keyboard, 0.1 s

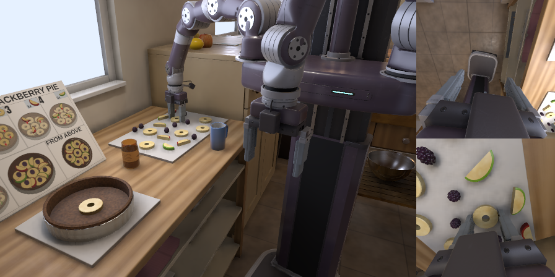R -140 476 1265, 0 100 0, -77 0 64, 56. L 131 289 522, 0 100 0, -81 0 59, 94. Base. Camera 502, 0 42 91, 100 0 0

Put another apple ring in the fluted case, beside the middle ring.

R> r5 x6
